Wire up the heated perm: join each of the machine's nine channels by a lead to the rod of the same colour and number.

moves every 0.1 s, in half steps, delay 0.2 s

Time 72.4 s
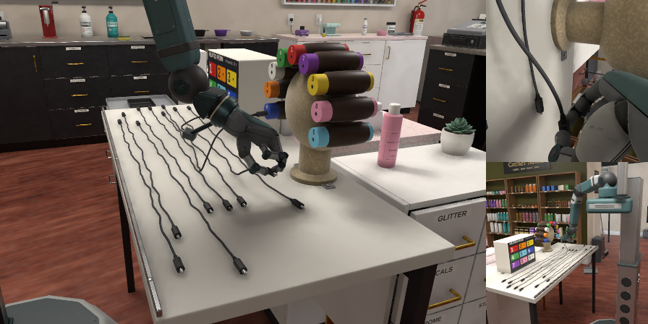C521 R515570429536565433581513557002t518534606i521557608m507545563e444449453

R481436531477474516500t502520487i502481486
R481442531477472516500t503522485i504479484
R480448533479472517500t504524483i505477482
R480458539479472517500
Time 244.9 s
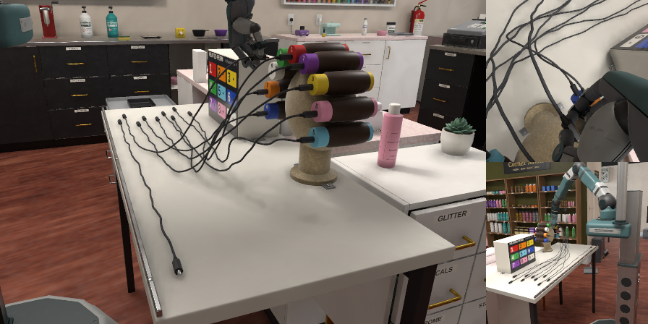C521 R514529467560564452475572565000t516537605i519557607m507545563e424417475

Rt504517490i504483489m500500499
Rt503513493i503486492m500501498
Rt502509496i502490494
R500500500m499500500
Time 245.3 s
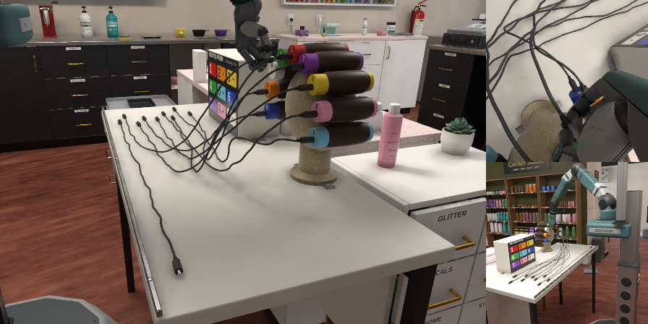C521 R515530468560564452475572565000t516536605i519557607m507545562e425419475

R502500501501500498500m500499501
R504500502502502496500
R507502503502502496500
R507502503
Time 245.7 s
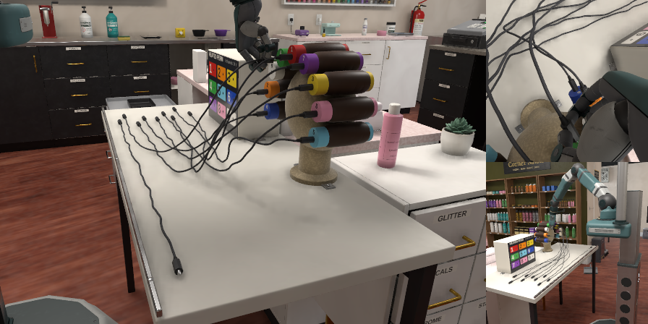C521 R516530468560564452476572565000t516536605i519557607m506545562e425419475

R509500504501500498500
R509500504
R509500504
R510500502
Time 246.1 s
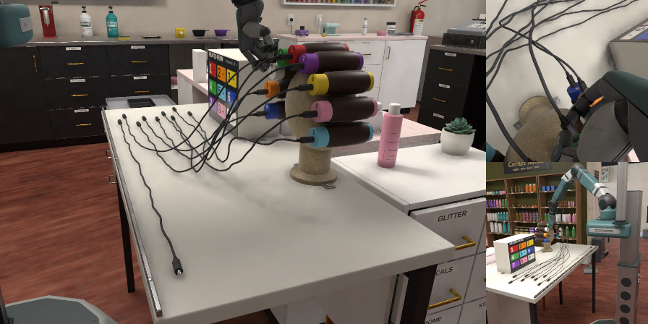C521 R518530469561563452477572565000t517535605i519557607m507545562e426420476

R512500503500498500500
R512498503497492492500t502514493i503488493m500500501
R507500503496486485500t502516491i503486491
R505498503493482481500t502518490i504484490
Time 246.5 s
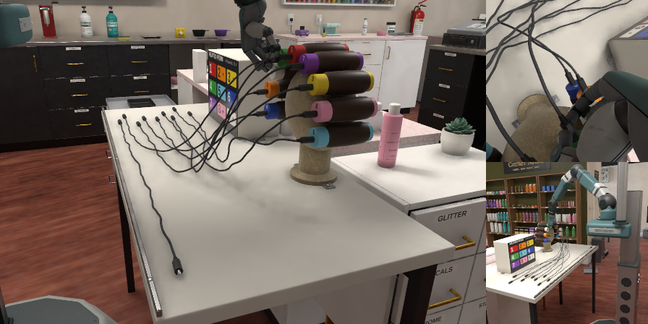C521 R519530469563562453477573564000t518535605i519557607m507545562e427420476

R506498501492482483500t502520488i504482488
R506498501494488489500t503522486i505480486
Rt503523486i505479485
hold
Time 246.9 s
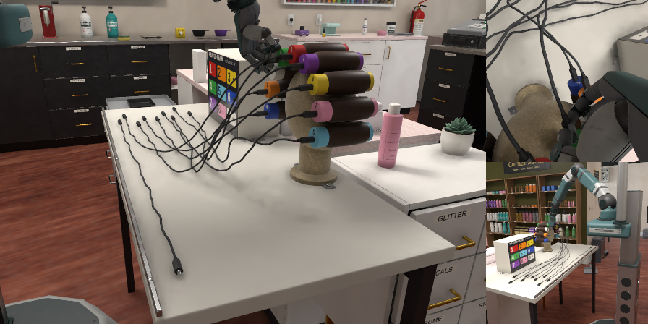C521 R519530470574552458478578558000t518536604i519557607m507545563e425418476

hold
R508496502499498502500
R511496501498496508500
R514494502498496510500
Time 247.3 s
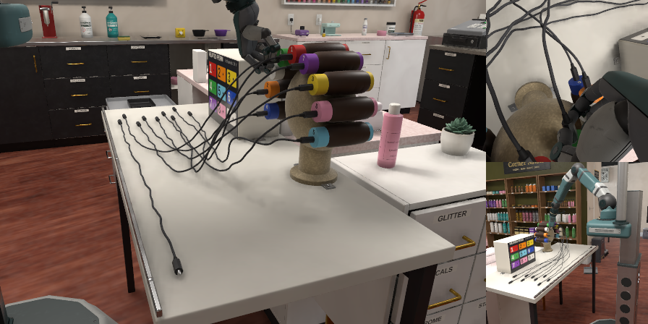C521 R520530470574552458478578558000t518537605i519557607m507545563e425418476

R516494503498496510500
R516496503
R514496502
R515496505
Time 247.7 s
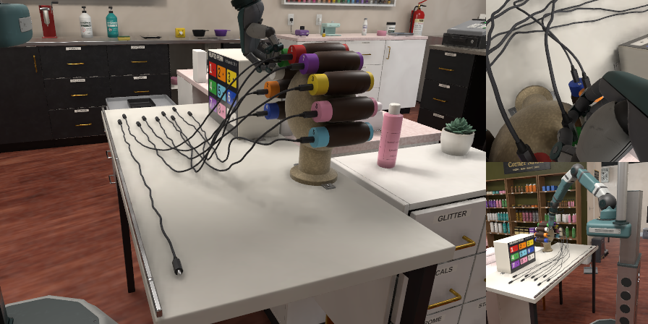C521 R521529470571557459471577556000t518537604i519557607m507545563e426420476

R517496506
R518496504
hold
hold
R508498502
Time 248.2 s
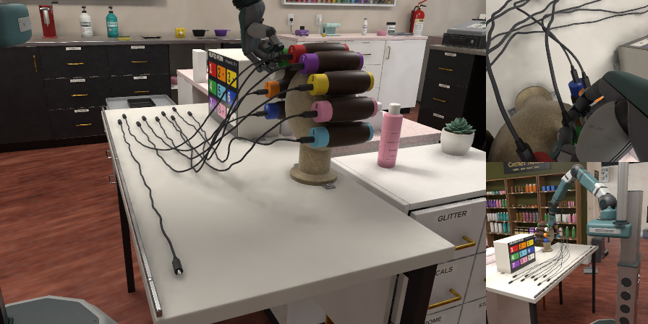C521 R521529470572557459471577556000t519537604i519557607m507545563e427420476

R502500501500502500500t501516491i503483490
R502500501t500506497i501493497
Rt500499500i500501500
Rt500497500i499503500
Rt500496500i500505499
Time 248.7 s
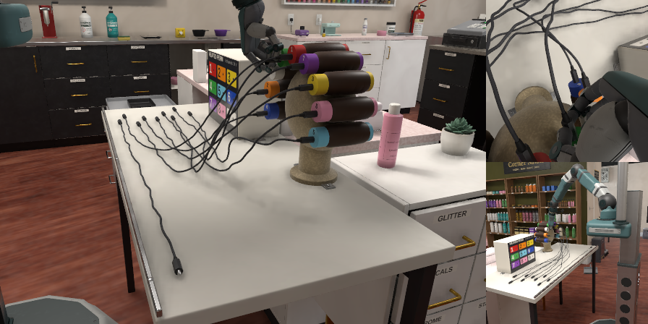C521 R521529470571557459471577557000t519536604i519557607m507545563e426420476

Rt499493502i499506500m500499505
Rt498493503m500499506
Rt498497502m500500506
R498498499t499500500m500500506
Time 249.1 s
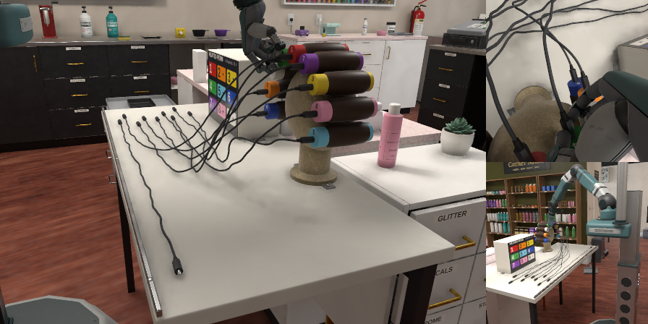C521 R521529471571557459471577557010t518529606i518564607m507544567e426420476

R496494505m500500505
R491490509500498500500m500499504
R483482512
R473474510500498500500
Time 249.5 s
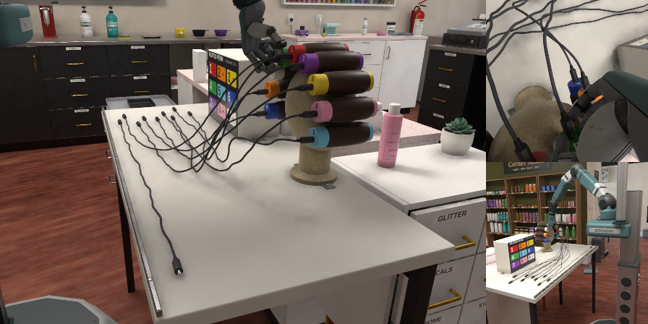C521 R521529471571557459471577557011t517529606i518565607m507544572e425419476

R458460505
R440450496
R425446485503508499500
R417452474506518496500t499494500i499506500
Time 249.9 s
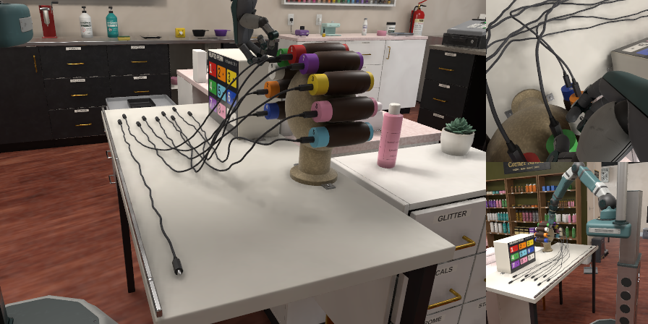C521 R514522472572557460471577556010t517529606i518565607m507543574e417411476

R419466471510526493500t498485505i498517507
R427478472512532493500t498482513i497524517
R432484475514536493500t499480517i499516516
R435486474516536494500t501488512
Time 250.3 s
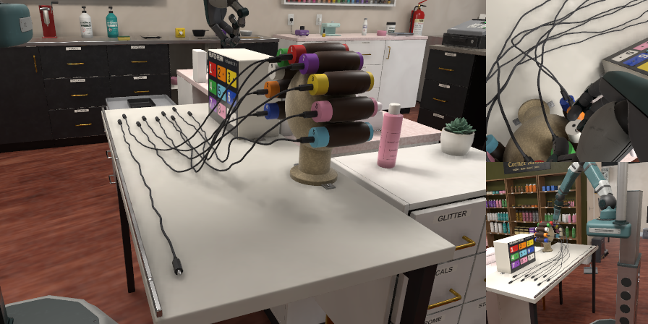C521 R495513467567556452484574565031t516516612i515581617m507543574e403401475

R440488472514534493500t501493505i500502502
R448494469515534492500t500498501
R461502466515536492500i500502500
R471510462514536493500t500499500
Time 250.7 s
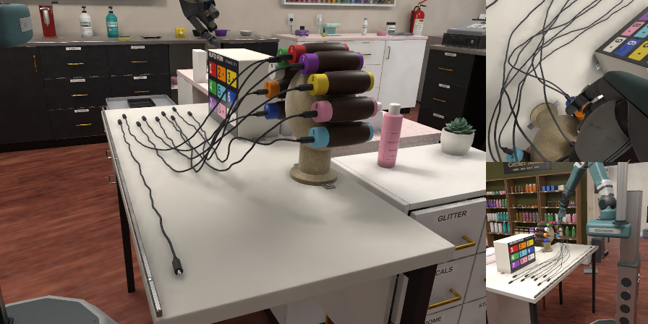C521 R484511462559558444502568573047t517504624i515589625m507543574e392396473

R482516458514534493500t499499500
R490522456515534492500
R500530453513536491500
R506536450513534491500
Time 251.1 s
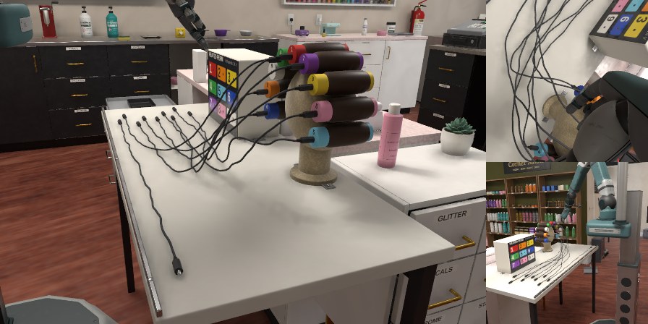C521 R478513455547561437525559576049t516503624i515590625m507543574e392396471

R511540448513534491500
R514540447513534491500
R515542445513534491500
R514542442513534491500
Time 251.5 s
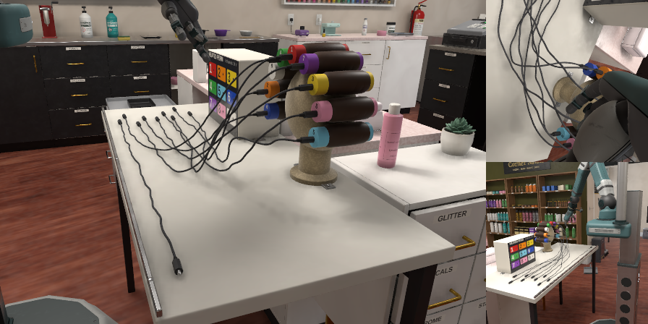C521 R479521445535565433548550573049t515503624i515590625m507543574e400400467

R514542442514534489500
R512542442514534489500
R510542441514534489500
R510540441514534489500
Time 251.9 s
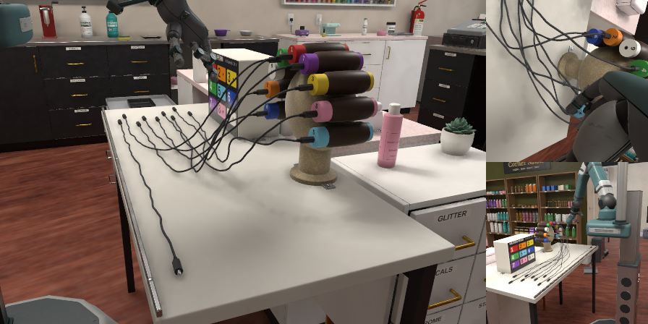C521 R481531432522571433570537561049t515503624i515590625m507543574e408406460

R511540439513534486500
R509542438513534486500
R507542437513532486500
R506542436513532486500
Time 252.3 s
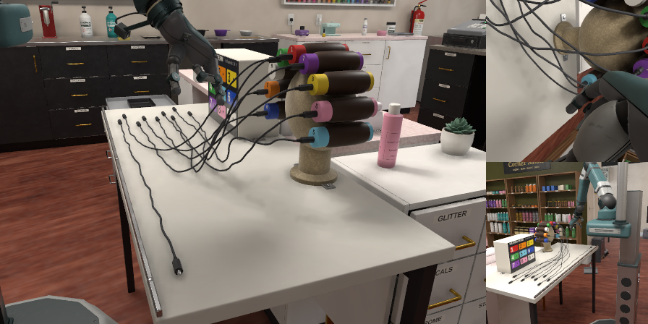C521 R483539421513575435584526547049t515503624i515590625m507543574e415413453

R506542436513532486500
R506542435514532484500
R505542434514532484500
R503542433514532484500
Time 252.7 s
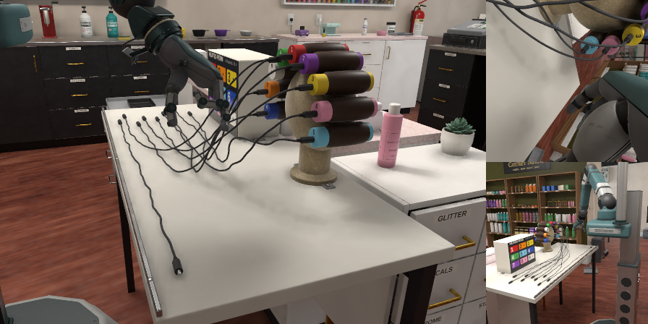C521 R484548408506580441595514528049t515503624i515590625m507543574e420421444

R503542433512532484500
R501542432513532482500
R499544431513532482500
R498546433513530482500
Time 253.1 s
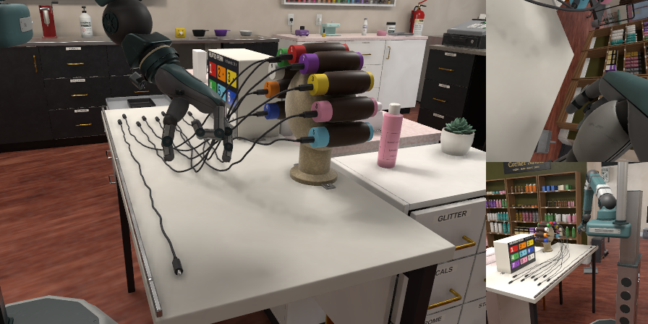C521 R485557395502585448600501506049t515503624i515590625m507543574e423431435

R497550435512530484500
R496554438510528483500
R495558449509522486500
R495558463505516489500
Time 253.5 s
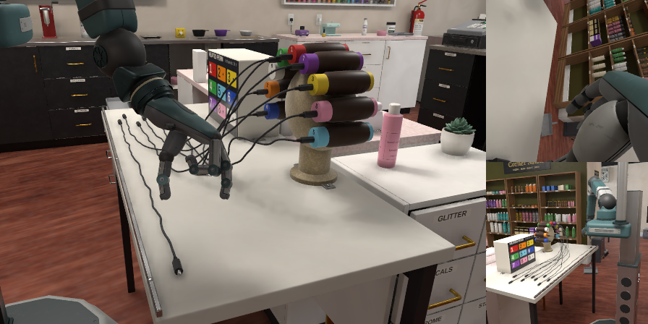C521 R484568380503590457597488481049t515503624i515590625m507543574e425443426

R498548477503510493500
R498536490
R499518497
R500506500
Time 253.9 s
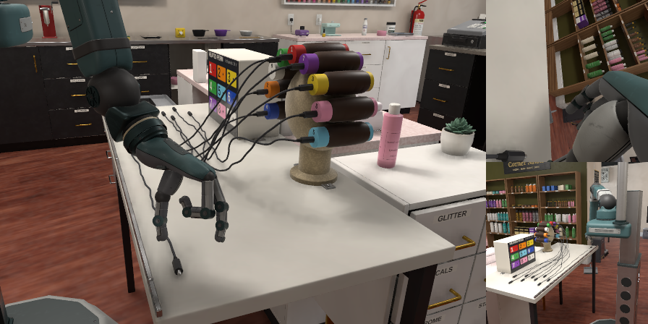C521 R484578375504591459595484473049t515503624i515590625m507543574e426453422

hold
R500500500
R500502500
R500510500
R501520498
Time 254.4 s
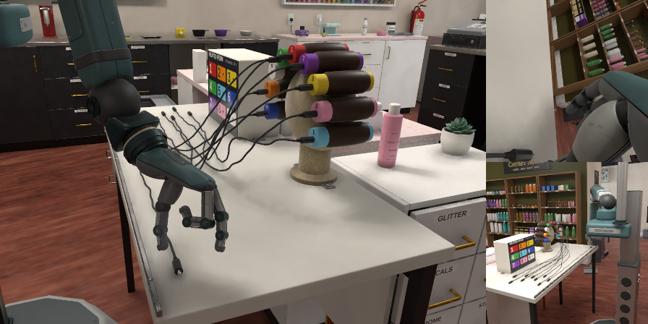C521 R484580374504591459595483473049t515503624i515590625m507543574e426454422

R501528498
R500530500
R500524500
R502516501501500498500
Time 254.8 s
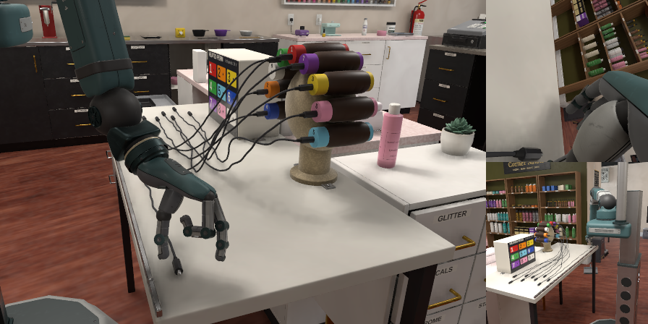C521 R484584374504591459595483473049t515503624i515590625m507543574e427458421

R504508502
R506504505
R509500504500498500500
R511500505
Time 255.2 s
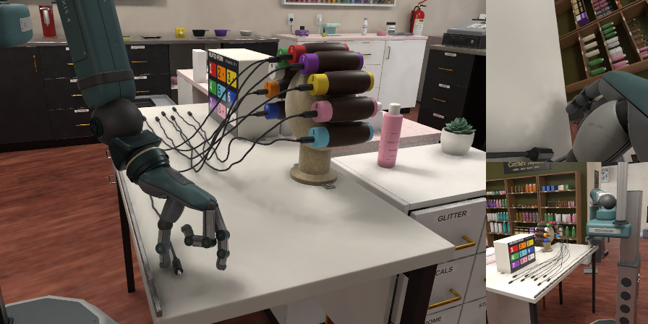C521 R484587374505591459595483473049t515503624i515590625m507543574e427461421

R515500505500498500500
R519500507500496500500
R513498506
R505494503
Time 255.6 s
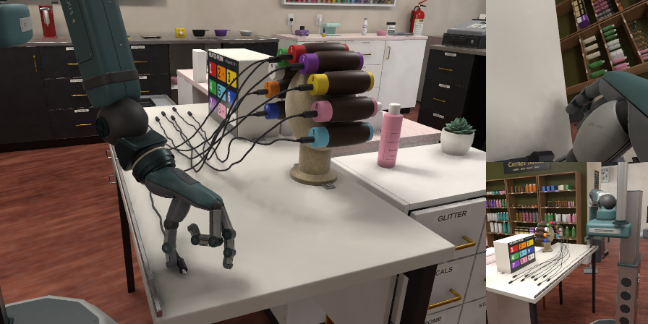C521 R487587375505591459595483475049t515502624i515590625m507543574e428461422

R496484498
R493474497500502500500
R492462498
R495458497
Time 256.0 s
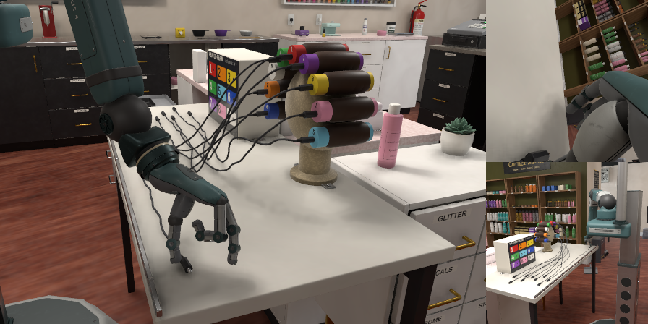C521 R487583375505591459595483475049t515502624i515590625m507543574e428459423

R496470498
R498488499
hold
hold
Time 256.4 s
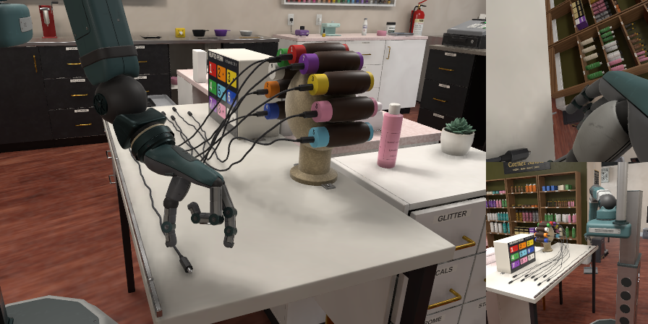C521 R486578375505591459595483474049t515502624i515590625m507543574e427453423

R497498501495496502500t501502499i500497496
R495498502489492504500t502508493i501488482
R492498503484486506500t501512484i501488483
R490498502481484509500t500510484i501491487
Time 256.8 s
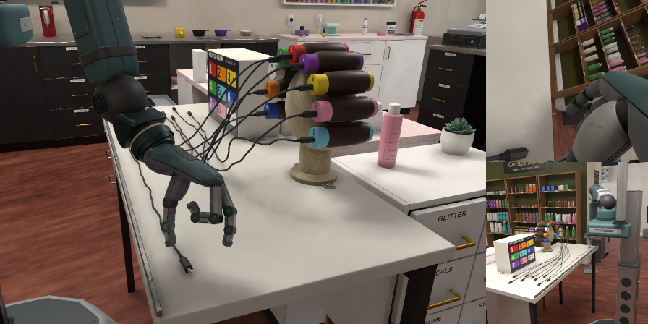C521 R486578375505590456596484478043t516506623i515584620m507543574e427453423

R488498503475480510500t500509489i501491497
R486498502473478511500t500510496i500495500
R485504504473480511500t501510498i501495500
R488510503475482510500t500503499i500495500
